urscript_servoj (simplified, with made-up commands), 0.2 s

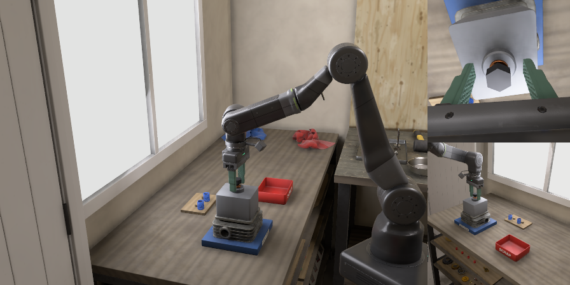R joints -45 30 81 0 69 -165, 453 303 193, 0 -1 -100, -50 87 -1, 60. Torso joints 438. Base. Camera -633 1105 785, 79 -52 -31, -56 -83 -4
servoj([-0.7913, 0.5280, 1.4154, -0.0074, 1.1977, -2.8729])
rq_move(117)
set_torso([0.438])
set_base([0.000, 0.000, 0.0000])

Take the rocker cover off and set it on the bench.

servoj([-0.7914, 0.5390, 1.4295, -0.0075, 1.1720, -2.8726])
